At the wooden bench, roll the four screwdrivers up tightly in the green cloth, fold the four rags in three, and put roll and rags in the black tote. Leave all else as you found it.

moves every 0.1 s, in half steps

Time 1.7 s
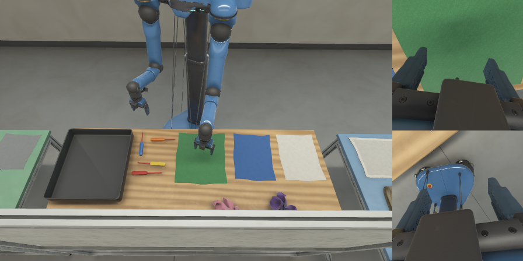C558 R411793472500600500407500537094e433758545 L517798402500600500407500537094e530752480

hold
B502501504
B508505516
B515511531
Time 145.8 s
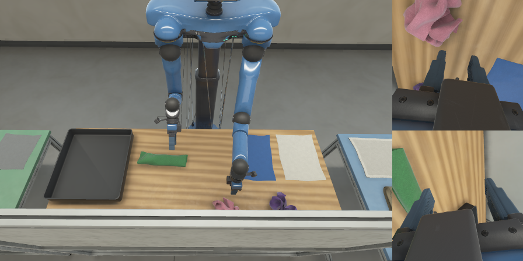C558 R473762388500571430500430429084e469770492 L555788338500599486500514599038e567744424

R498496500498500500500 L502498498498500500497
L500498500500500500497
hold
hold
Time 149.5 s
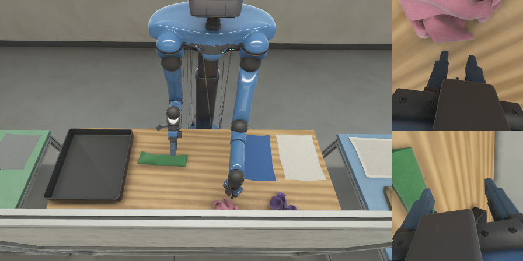C558 R473779388500571429500429429084e469787492 L554806336502600493427506568030e566757419

L496502498502468504496
L496504496502468504500
L496504496502468502500
L496502496502468502500
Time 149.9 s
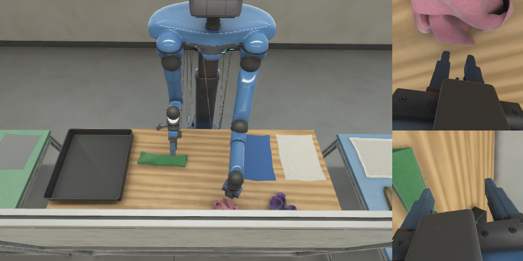C558 R473779388500571429500429429084e469787492 L553807335501600495412503548026e566755417

L496502496502468502497
L496504496502468502500
L496510496502468502500
L496514494502468502500
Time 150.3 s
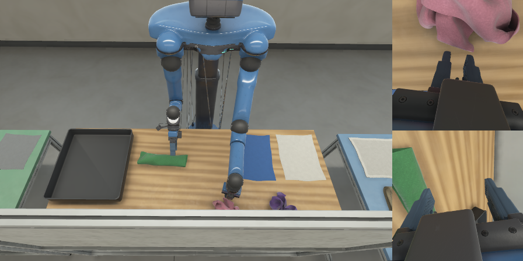C558 R473779388500571429500429429084e469787492 L552809334501600497403501525023e565752415

L494520494502468502500
L492524494504468500500
L494522494504472500500
L496514494502482500500
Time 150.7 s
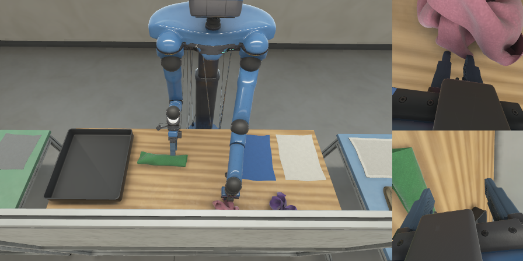C558 R473779388500571429500429429084e469787492 L551814333501600500400501503023e564747412

L498508496500490500497
L498502500498496500509
hold
L500500502500500500500
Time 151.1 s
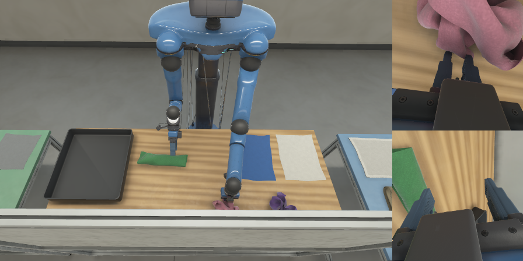C558 R473779388500571429500429429084e469787492 L550814333501600499400501500020e564747411

L500500500
hold
hold
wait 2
L500504500
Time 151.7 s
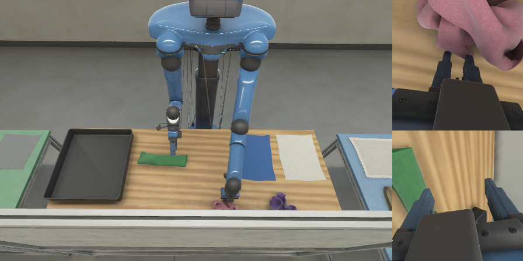C558 R473779388500571429500429429084e469787492 L550814333501600499400501500022e564746411

L502510498
L502516496
L502522496502500502500
L500520498
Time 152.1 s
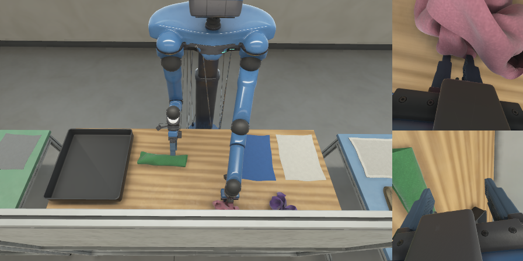C558 R473779388500571429500429429084e469787492 L551818332500600500400500500022e564743409

L500514500
L500512504
L500506500
hold
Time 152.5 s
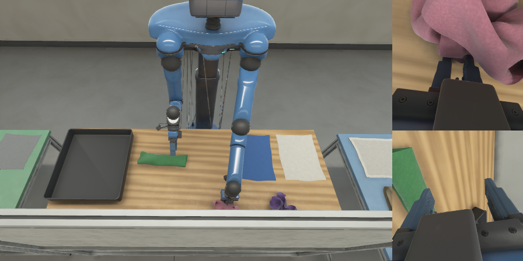C558 R473779388500571429500429429084e469787492 L551820332500600500400500500022e564741408

hold
hold
hold
L500502500
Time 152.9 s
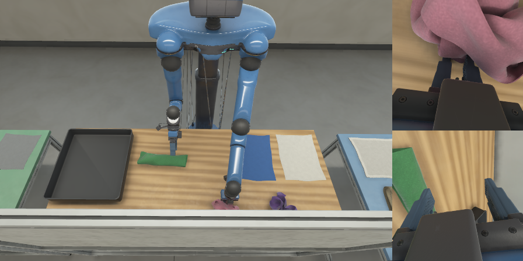C558 R473779388500571429500429429084e469787492 L551820332500600500400500500022e564741408

L500506500
hold
hold
hold
hold
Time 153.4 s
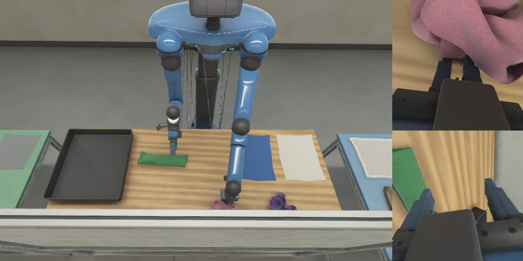C558 R473779388500571429500429429084e469787492 L551821332500600500400500500022e564740407

hold
hold
L502506502500500500494
hold
hold
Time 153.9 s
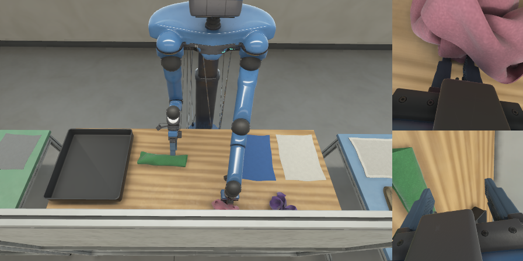C558 R472779388500571429500429429084e469787492 L551821332499600500400499500022e564741408

L500504502
hold
L502506502
L502506502500500498494
